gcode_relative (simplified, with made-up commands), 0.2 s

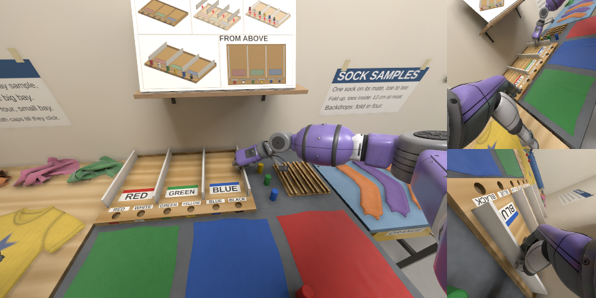R 562 -337 49, 47 -18 -86, 36 93 0, 3, tips 15 38 124, 24 55 125, 6 55 125, -10 43 56. L 400 300 202, 0 0 -100, -64 77 0, 96, tips 15 12 123, 21 -106 124, 4 -106 125, -13 -107 122. Base. Head -28 36. Camera 174 -41 493, 71 -38 -59, -47 -88 0

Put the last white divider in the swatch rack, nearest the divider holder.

T1 G91 G1 X0.0 Y0.0 Z0.3 A0.0 B0.0 C0.0 S0.0
T1 M100 (thumb) -1.7 -12.6 5.5
T1 M100 (index) 1.7 6.3 2.9
T1 M100 (middle) 0.8 6.6 3.6
